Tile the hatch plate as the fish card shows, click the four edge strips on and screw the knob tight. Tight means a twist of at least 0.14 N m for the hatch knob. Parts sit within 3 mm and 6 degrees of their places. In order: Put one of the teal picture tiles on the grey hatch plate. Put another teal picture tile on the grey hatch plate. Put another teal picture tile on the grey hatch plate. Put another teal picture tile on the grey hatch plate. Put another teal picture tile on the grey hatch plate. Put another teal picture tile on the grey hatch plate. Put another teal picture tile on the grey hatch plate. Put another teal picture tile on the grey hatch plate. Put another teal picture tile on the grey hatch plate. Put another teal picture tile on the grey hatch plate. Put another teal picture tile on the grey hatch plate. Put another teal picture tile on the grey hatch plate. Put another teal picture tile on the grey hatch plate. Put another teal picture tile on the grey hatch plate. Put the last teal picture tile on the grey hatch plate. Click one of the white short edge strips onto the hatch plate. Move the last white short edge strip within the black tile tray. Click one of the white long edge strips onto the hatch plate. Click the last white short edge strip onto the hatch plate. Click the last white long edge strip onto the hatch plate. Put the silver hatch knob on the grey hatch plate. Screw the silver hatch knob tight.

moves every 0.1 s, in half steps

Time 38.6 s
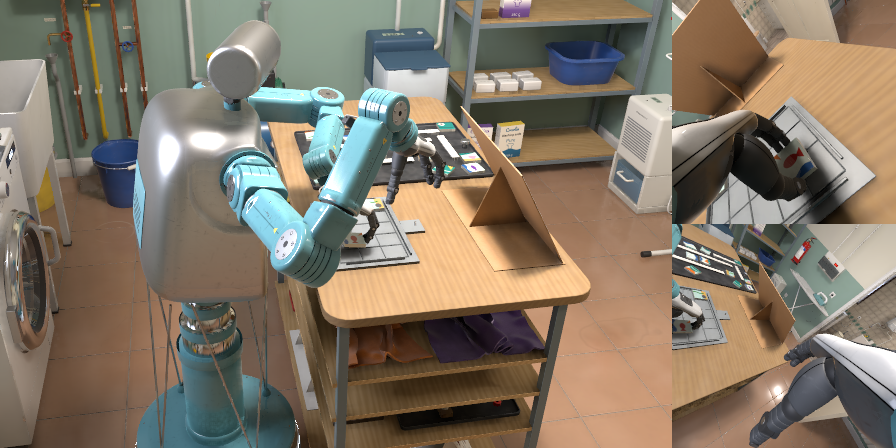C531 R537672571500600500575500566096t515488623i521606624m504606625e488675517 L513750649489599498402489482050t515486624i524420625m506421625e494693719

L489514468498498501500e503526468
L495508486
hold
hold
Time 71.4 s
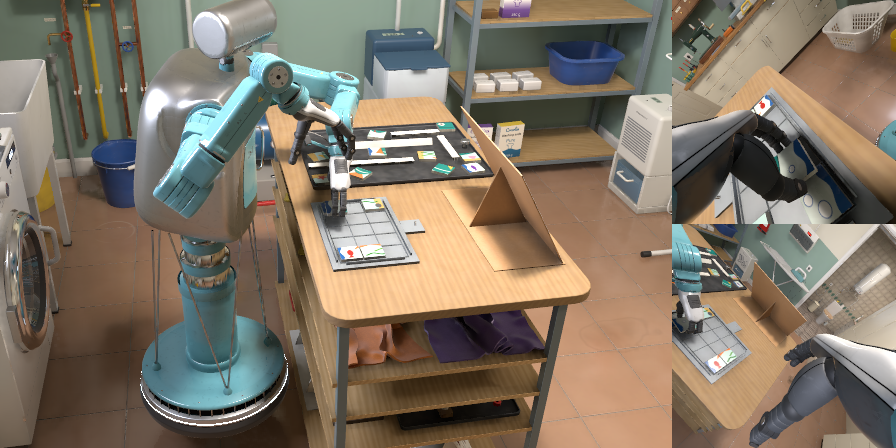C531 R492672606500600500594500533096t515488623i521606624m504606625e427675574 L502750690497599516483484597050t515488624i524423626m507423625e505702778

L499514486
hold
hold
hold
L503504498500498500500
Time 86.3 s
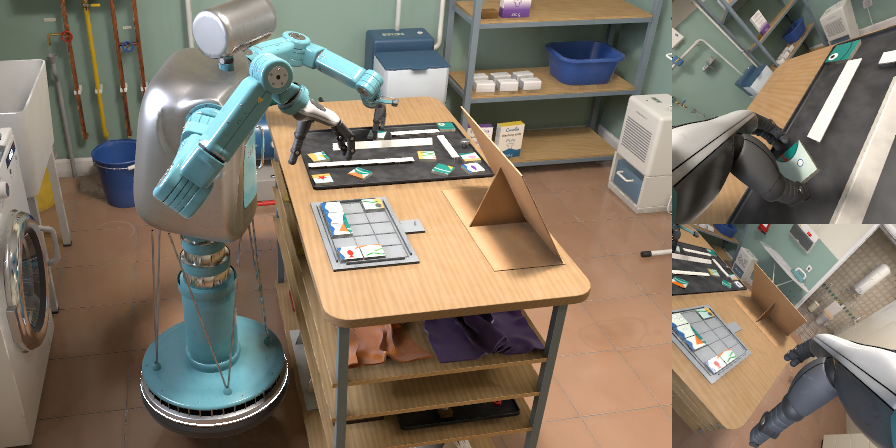C531 R492672606500600500594500533096t515488623i521606624m504606625e427675574 L537755828500600500477500403060t516491625i524416626m507417625e467690836

L500524500t500489500i500510500m500506500
L500516500t500497500i500504500m500505500
Lt500502500i500500499m500501500
Lt500497499i499501499m500503499
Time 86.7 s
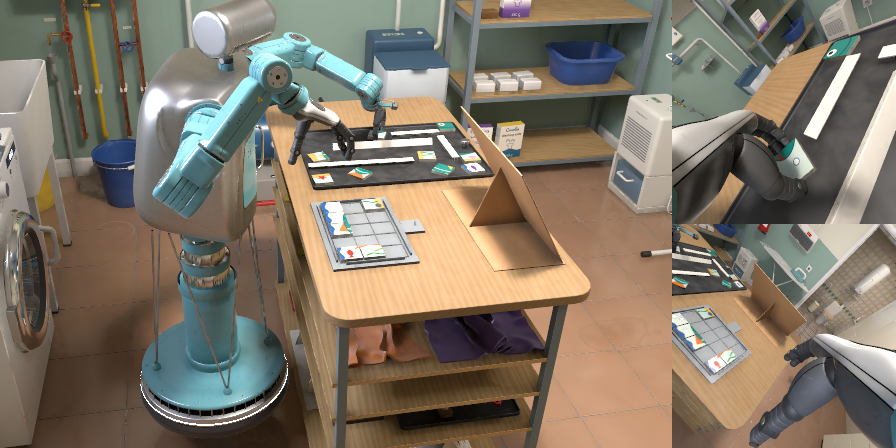C531 R492672606500600500594500533096t515488623i521606624m504606625e427675574 L537757828500600500477500403053t515488625i524420625m507421625e468691836

Lt500492499i499503499m500504499
L500502500t501490499i500505500m500505499
L498496501
L498488501t501489499i500506500m500506499
L500478500
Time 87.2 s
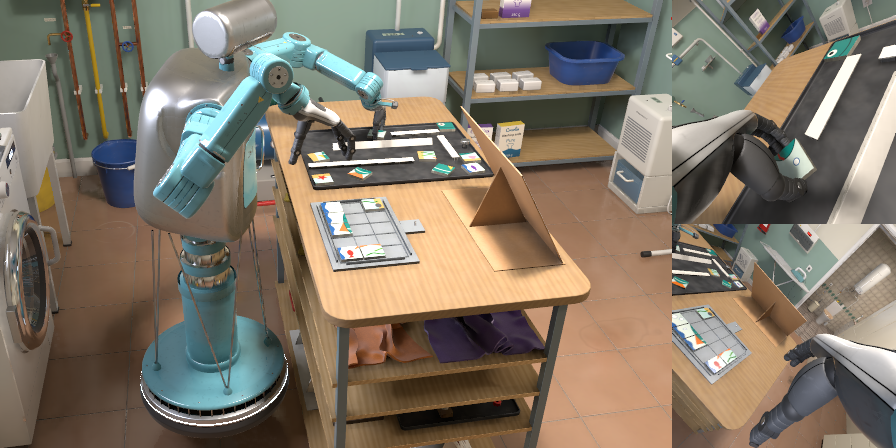C531 R492672606500600500594500533096t515488623i521606624m504606625e427675574 L537756828500600500477500403050t516487624i524422625m507422625e468691836

L504470492500506500500
L508462481500516500500
L514462465498530501500
L520466447498546501500
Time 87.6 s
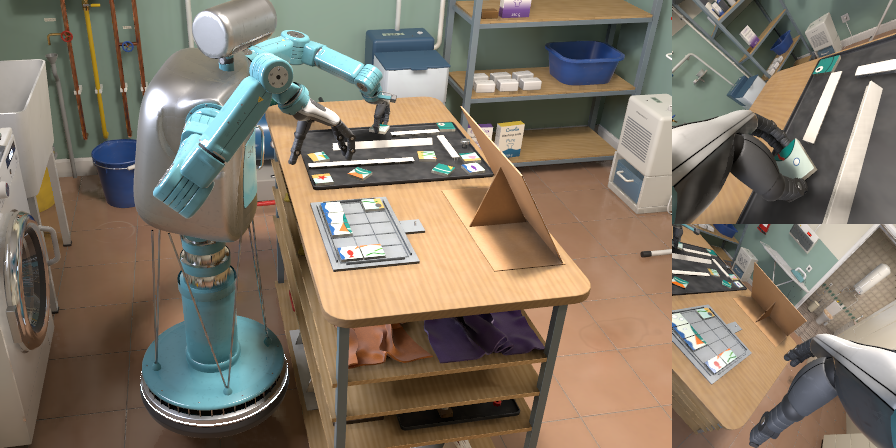C531 R492672606500600500594500533096t515488623i521606624m504606625e427675574 L538750824500600500466500406050t516487624i524422625m507422625e467689837

L522476433497556502500
L519482426497560502500
L514486419496562501500
L509490416496562501500e506490498
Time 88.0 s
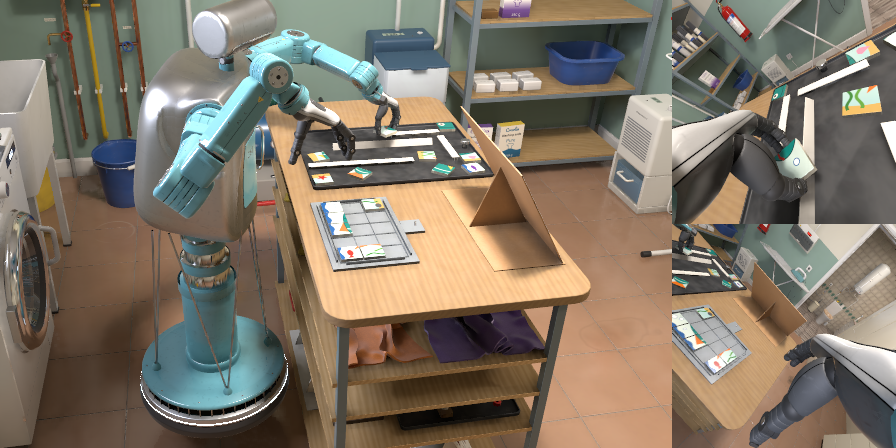C531 R492672606500600500594500533096t515488623i521606624m504606625e427675574 L542745807498600498426497433050t516487624i524422625m507422625e467688837

L504494422497556502500
L501496434498546504500
L499498448497536502500
L496498465498524501500
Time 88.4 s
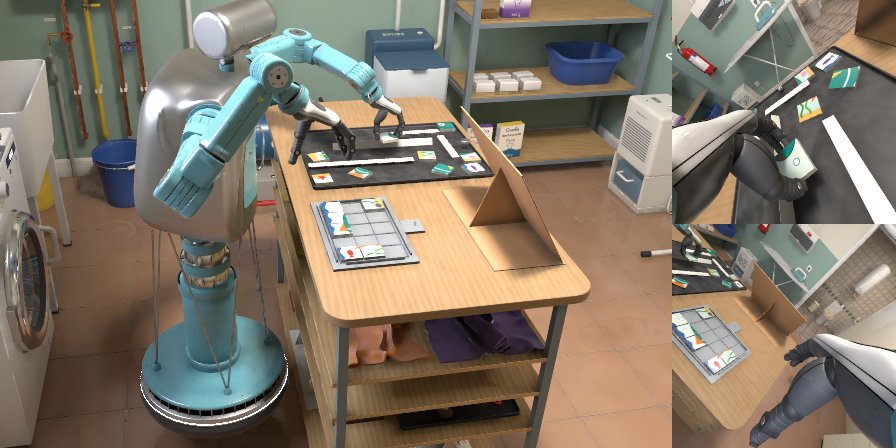C531 R492672606500600500594500533096t515488623i521606624m504606625e427675574 L542745794496600498409495459050t516487624i524422625m507422625e469687836

L497500480498514501500
hold
hold
hold
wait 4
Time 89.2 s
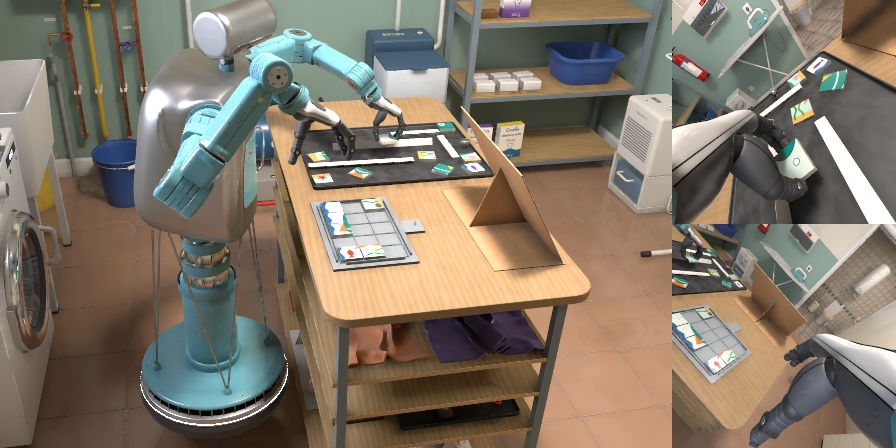C531 R492672606500600500594500533096t515488623i521606624m504606625e427675574 L542745792495600498408495462050t516487624i524422625m507422625e469688836

B499500498
B497503490
B494508478
B492513466
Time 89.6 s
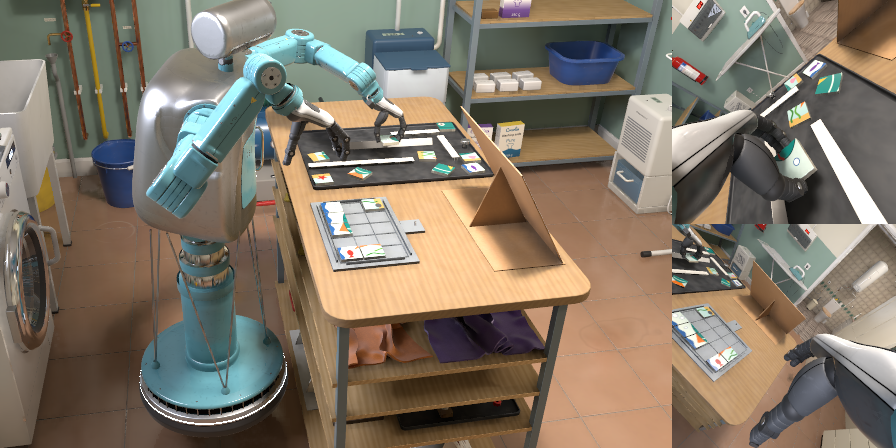C531 R488672605500600500595500530096t515488623i521606624m504606625e421675575 L544745789495600498406495465050t516487624i524422625m507422625e472688835

B489517456
B486520448
B484523440
B483525433
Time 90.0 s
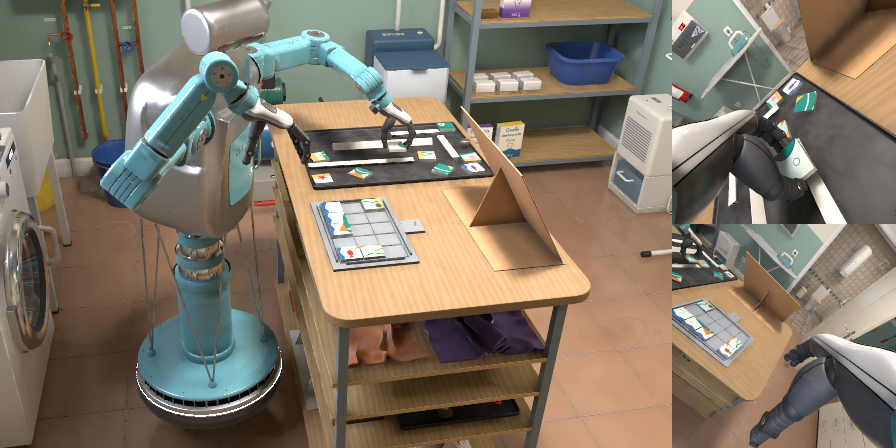C531 R465672603500600500599500515096t515488623i521606624m504606625e395676584 L549745776495600499402494480050t516487624i524422625m507422625e486688833

L501500502 B482527427
B482529424
B482530423
B481529423
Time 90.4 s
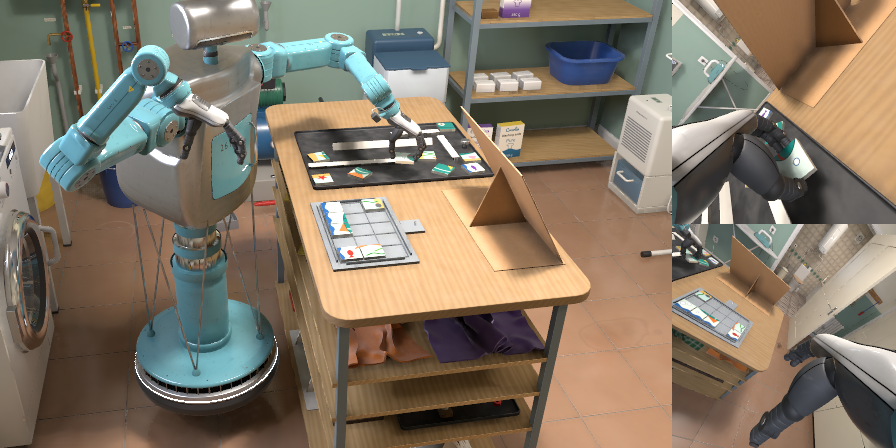C531 R432672606500600500600500492096t515488623i521606624m504606625e360676603 L554745756494600500400494503050t516487624i524422625m507422625e505688825

B481528425
B482527429
B484525434
B486522441
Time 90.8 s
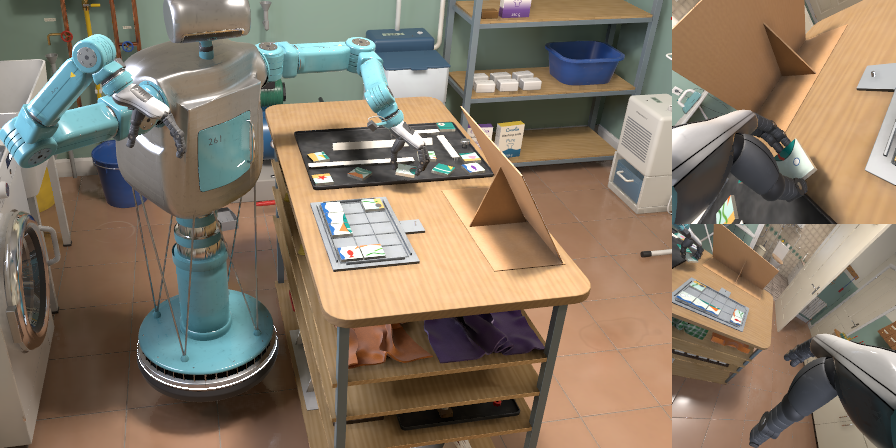C531 R402672616500600500596500471096t515488623i521606624m504606625e331676629 L553745736495600501403494525050t516487624i524422625m507422625e521688813

B488519450
B489515459
B492511469
B495507480
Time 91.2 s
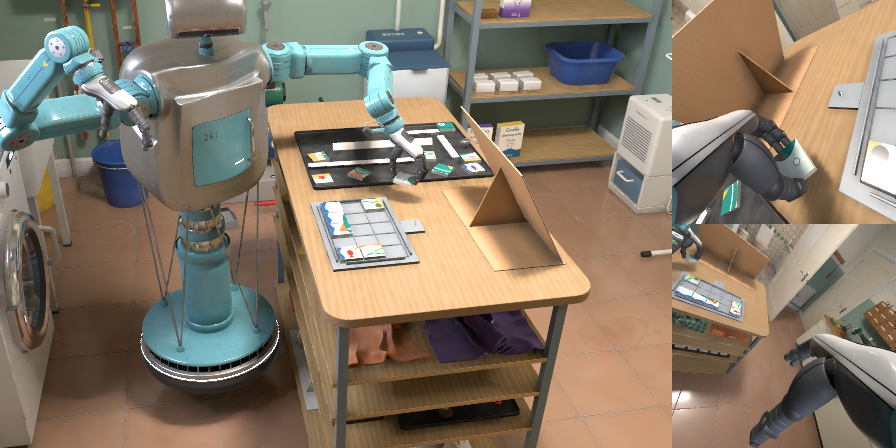C531 R386672624500600500591500459096t515488623i521606624m504606625e316676647 L551745724495600502407495537050t516487624i524422625m507422625e529688805

hold
hold
hold
hold
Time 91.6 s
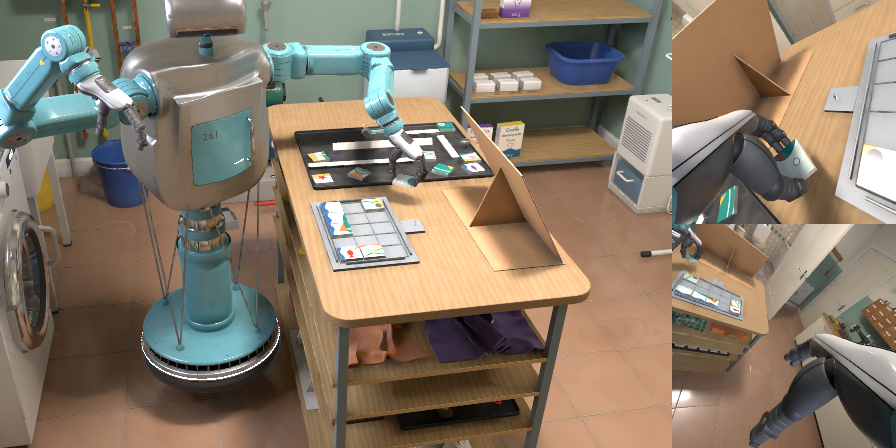C531 R384672625500600500590500457096t515488623i521606624m504606625e315675649 L551745722495600502408495538050t516487624i524422625m507422625e530688804

hold
L490500490500510500500
L477500480501522502500
L459500468501536502500
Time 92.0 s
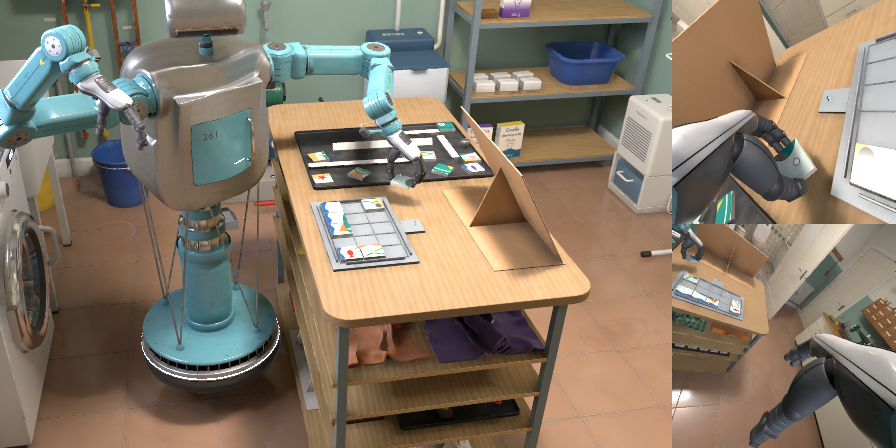C531 R384672625500600500590500457096t515488623i521606624m504606625e315675649 L549745720495600503411494545050t516487624i524422625m507422625e530688804

L443500460501546502500
L424504455502556503500
L412506453502564503500
L405510457502568503500
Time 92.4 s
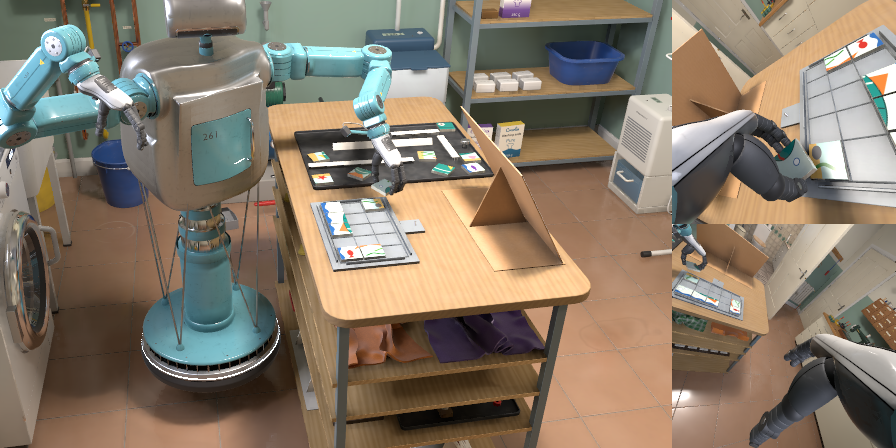C531 R384672625500600500590500457096t515488623i521606624m504606625e315675649 L534745711495600507435492575050t516487624i524422625m507422625e531689800

L407514463502568503500e506500471
L417518473502560503500
L434520482501548502500
L456524491501530502500
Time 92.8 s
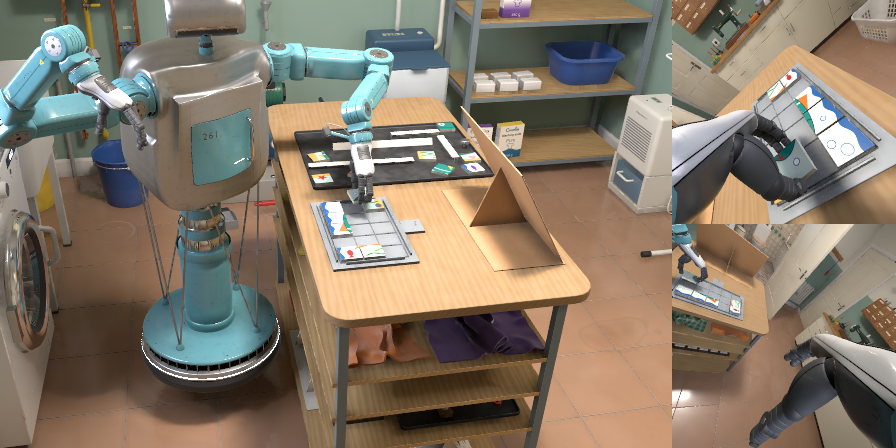C531 R384672625500600500590500457096t515488623i521606624m504606625e315675649 L518748706497599510469490595050t516487624i524422625m507422625e532690794

L475522496501518502500
L490514500
hold
L500500500
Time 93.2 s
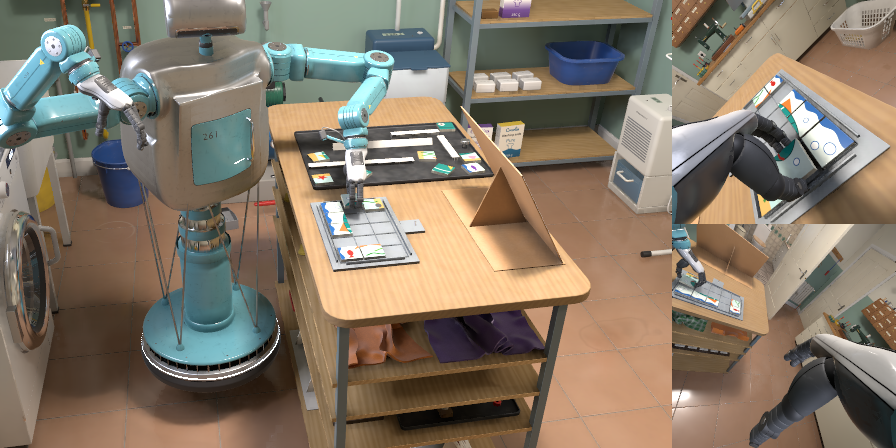C531 R384672625500600500590500457096t515488623i521606624m504606625e315675649 L514752705498599511480489597050t516487624i524422625m507422625e532691793

hold
hold
L500508497
L501516494
L501518494
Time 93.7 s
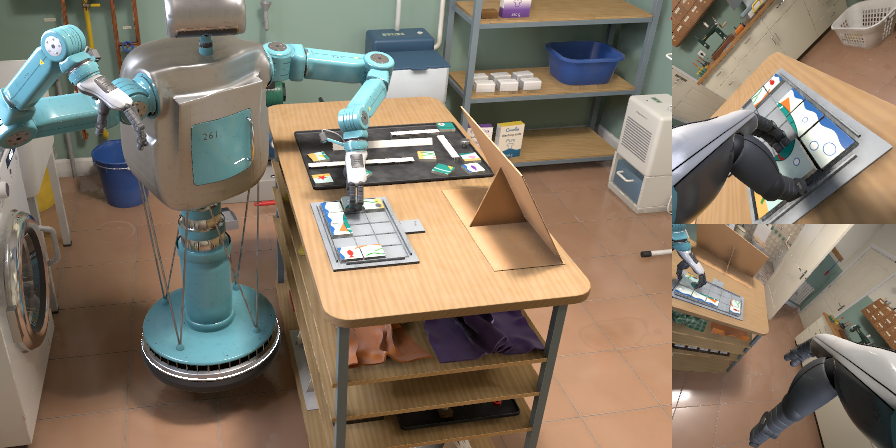C531 R384672625500600500590500457096t515488623i521606624m504606625e315675649 L514754704498599511480489597050t516487624i524422625m507422625e532692792

L500514497
hold
hold
hold
L501502502
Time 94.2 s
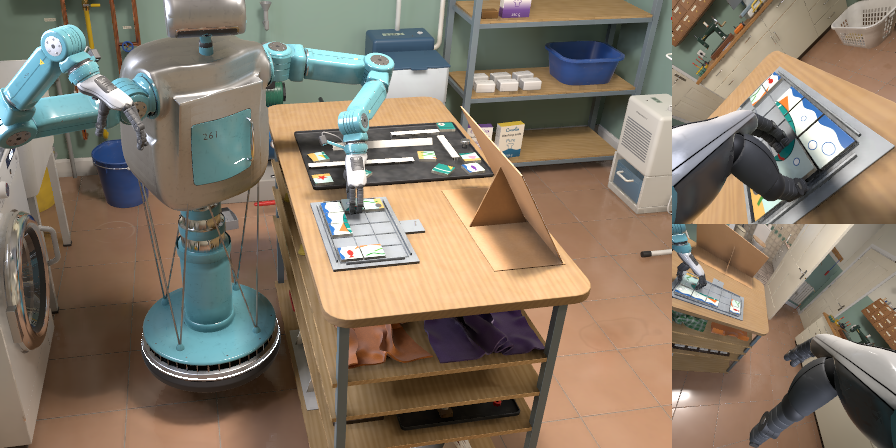C531 R384672625500600500590500457096t515488623i521606624m504606625e315675649 L514755704498599511480489597050t516487624i524422625m507422625e532693792

hold
hold
L498500501
hold
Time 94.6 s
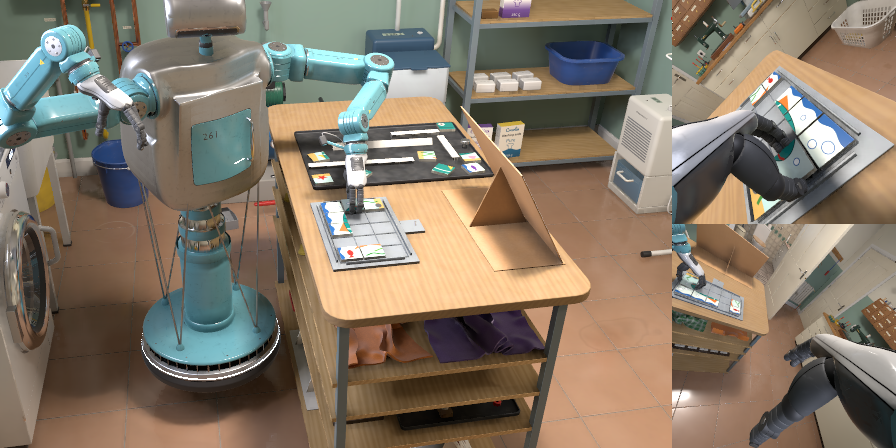C531 R384672625500600500590500457096t515488623i521606624m504606625e315675649 L514756704498599511480489597050t516487624i524422625m507422625e532693792

Lt502489499m499505500
hold
Lt501494500i500503500m500503500
L500502500t499500500i500501500m501500499
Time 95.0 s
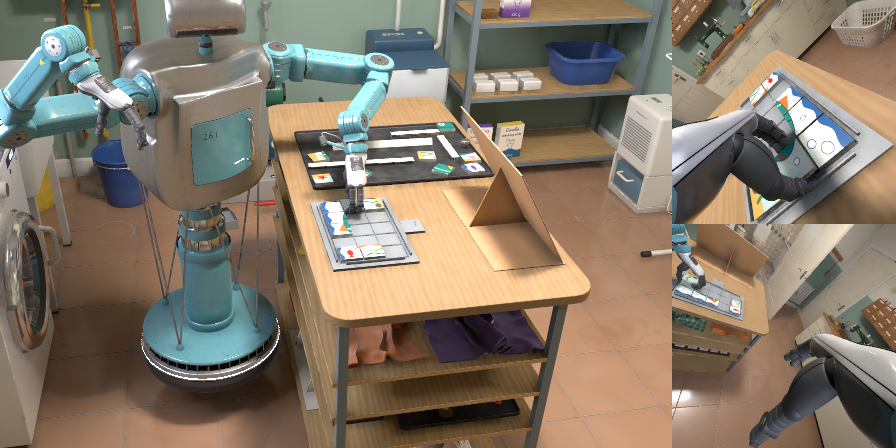C531 R384672625500600500590500457096t515488623i521606624m504606625e315675649 L514756705498599511480489597051t517488624i524421626m507422626e532693792

Lt499501500i500499500m501499499
L500502500t499501500i500498500m500498500
Lt500502500i500497500m500497500
L500496500t500502500i500496500m500497500
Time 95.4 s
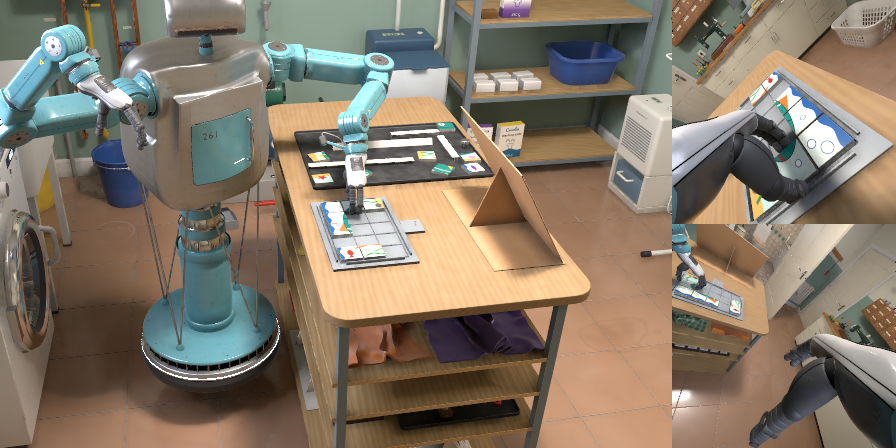C531 R384672625500600500590500457096t515488623i521606624m504606625e315675649 L514756705498599511480489597055t516490624i524421625m507419625e531693792

L500490500t500504500i500491500m500494500
L500482500i500493500
L510478510500496500500t500502500i500497500
L524476529500490500500m499499500
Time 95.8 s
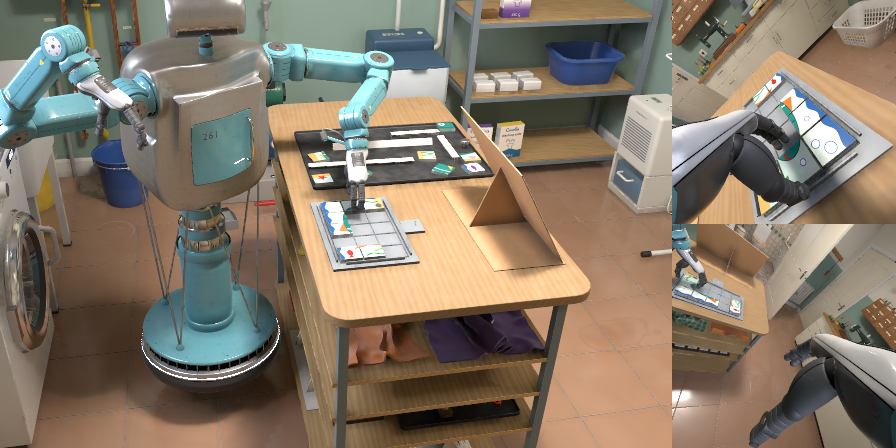C531 R384672625500600500590500457096t515488623i521606624m504606625e315675649 L515752706498599511478489597064t516493624i524413625m507414625e531691793

L542478553499480498500
L559482578497472500500
L571488597497466500500
L574490605497466500500
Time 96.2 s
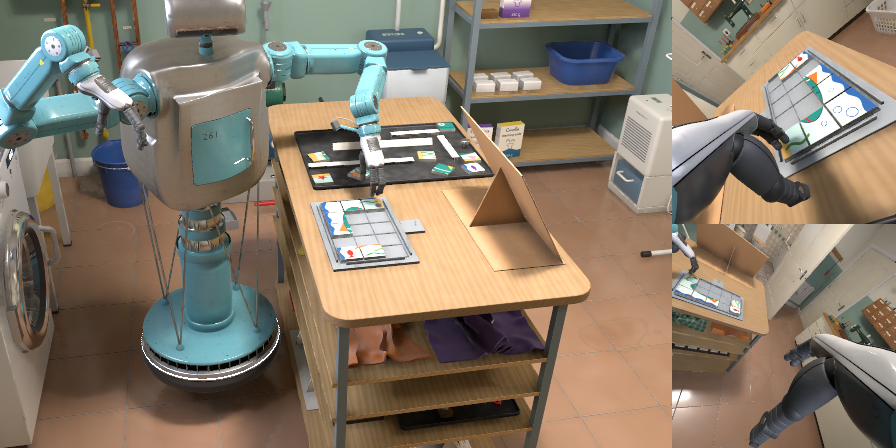C531 R384672625500600500590500457096t515488623i521606624m504606625e315675649 L527749723496600508459491591064t516493624i524413626m506414625e527688810

L574492605499466498500
L575494606499466498500
L573496607499464498500
L572498609499466498500
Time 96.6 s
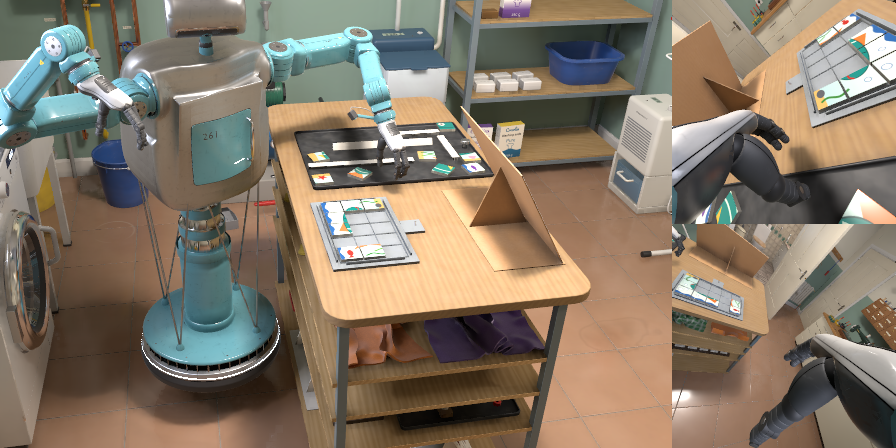C531 R384672625500600500590500457096t515488623i521606624m504606625e315675649 L543748745495600505437493578064t516493624i524413626m506414625e517684830

L570498610499466498500e445488564
L569498608499466498500e447494552
L569498608499466498500e451494544
L566500611500468497500e456490535
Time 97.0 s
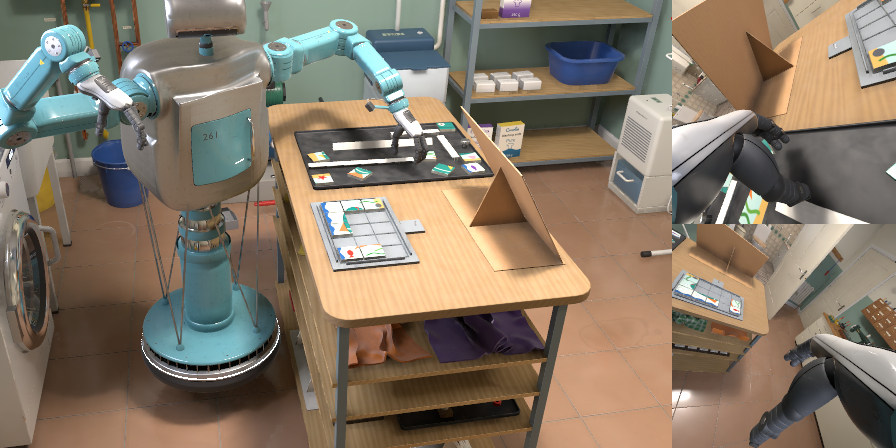C531 R384672625500600500590500457096t515488623i521606624m504606625e315676649 L557747768495600503420494560064t516493624i524413626m506414625e505682842

L564500612500468497500e460492530
L563502613500468497500e465492524
L563502613499468498500e472496519
L563502613499468498500e480496513
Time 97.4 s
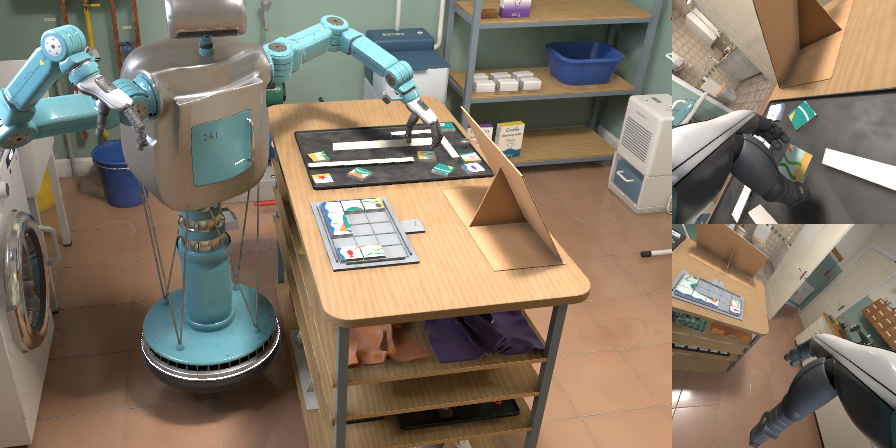C531 R384672625500600500590500457096t515488623i521606624m504606625e315676649 L571747791496600501409496541064t516493624i524413626m506414625e498680847

L561502614500468497500e483496510
L558504617502468496500e494502505
L557506615500468497500e497504502
L555506616500468497500e502506499
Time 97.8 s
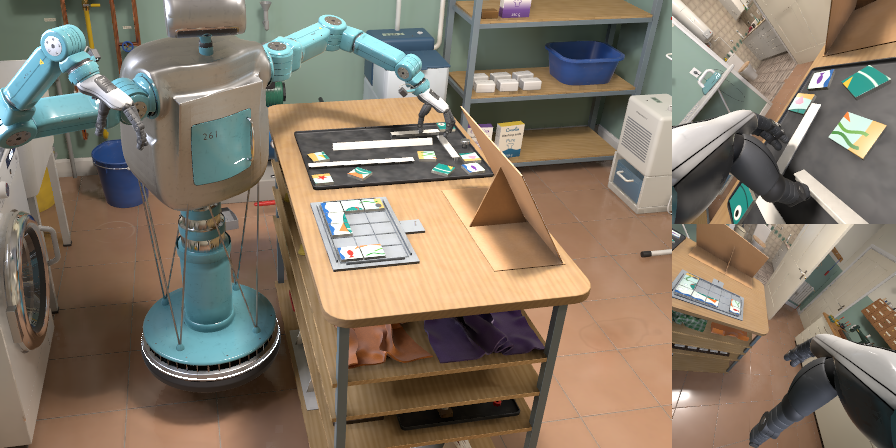C531 R384672625500600500590500457096t515488623i521606624m504606625e315675649 L583748816497600500402497518064t516493624i524413626m506414625e496680848

L553508618500468497500
L552510616502468496500
L546510608502472496500
L539512591500476497500
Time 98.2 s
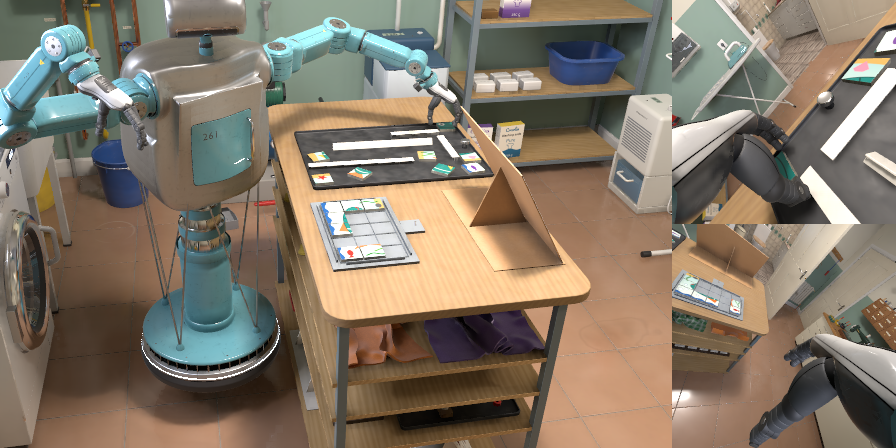C531 R384672625500600500590500457096t515488623i521606624m504606625e315676649 L593750839499600500400499497064t516493624i524413626m506414625e499682846

L531514567500482497500
L520514543502488499500
L511512524502494499500
hold
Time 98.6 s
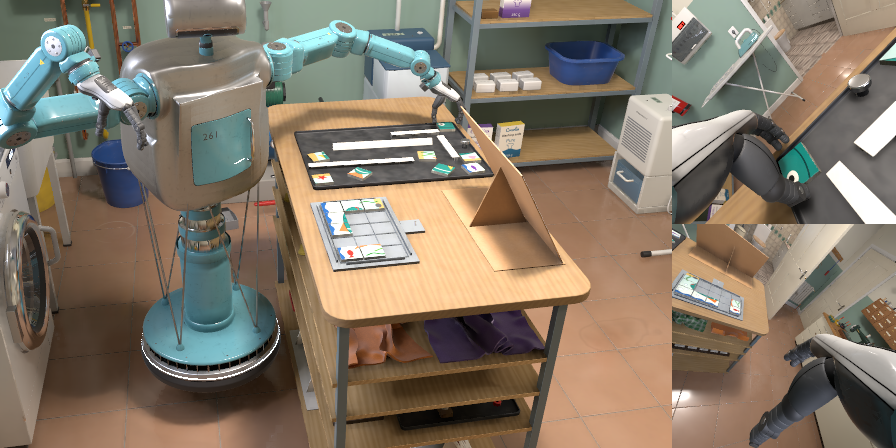C531 R384672625500600500590500457096t515488623i521606624m504606625e315675649 L597753847500600500401500490064t516493624i524413626m506414625e504684843

hold
hold
hold
L496508501
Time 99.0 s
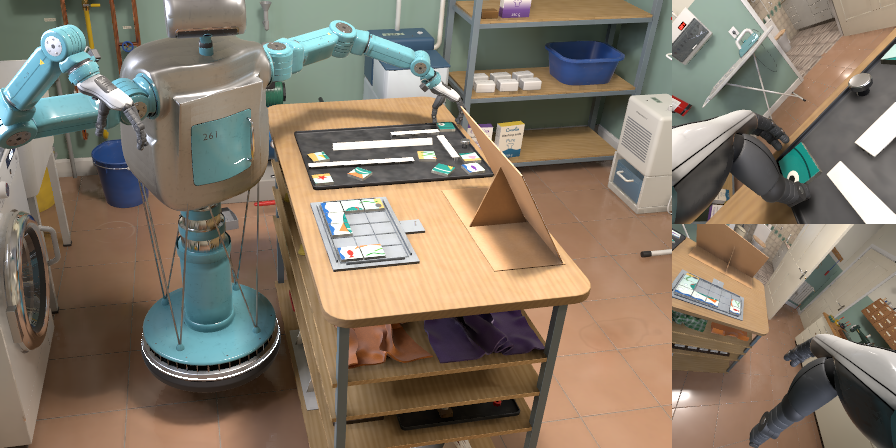C531 R384672625500600500590500457096t515488623i521606624m504606625e315675649 L597753847500600500401500490064t516493624i524413626m506414625e504684843

L491518502
L491518502
L497510500
L497506500500500500500
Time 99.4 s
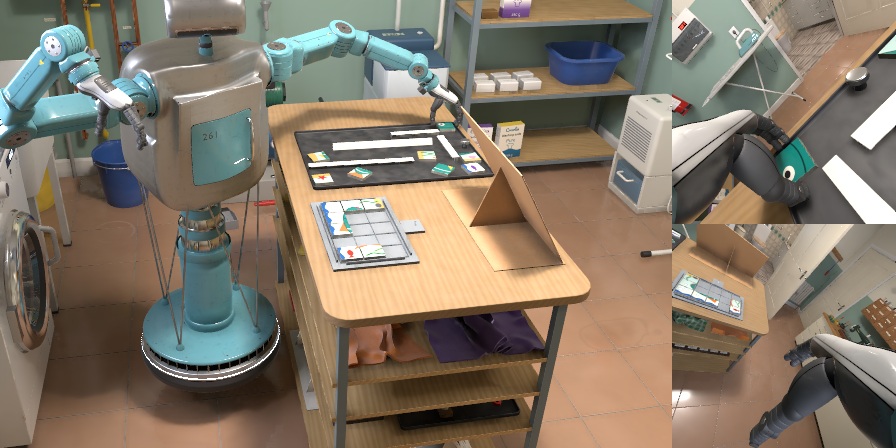C531 R384672625500600500590500457096t515488623i521606624m504606625e315675649 L596755847501600500401501489064t516493624i524413625m506414625e503684843

L497506500
L492506499m500500501
L486504498
L483506498m501501501
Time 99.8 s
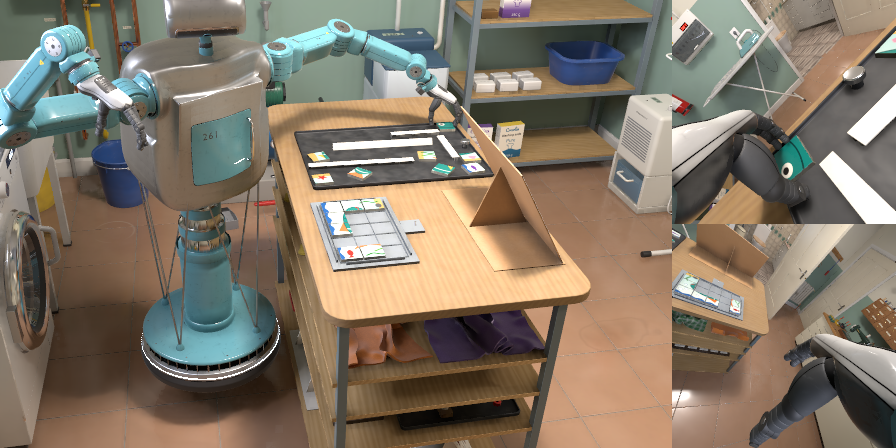C531 R384672625500600500590500457096t515488623i521606624m504606625e315675649 L594756847501600500401501489065t516493624i524413625m506413626e502683844

L486504498
L490502500
L496500501m500501500
L502500499i499501500
